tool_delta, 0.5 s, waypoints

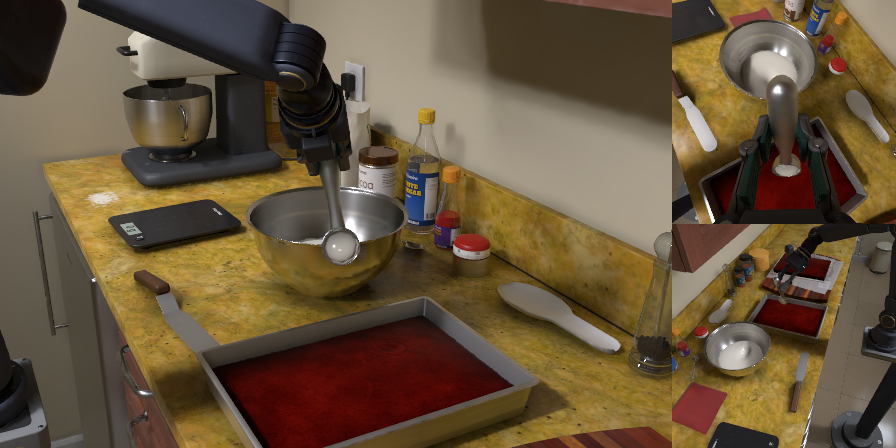R -9 278 905, 13 67 73, 98 -18 0, 26. Camera 563, 0 37 93, 100 -1 0

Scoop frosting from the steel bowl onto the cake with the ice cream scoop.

R451510450489538517474
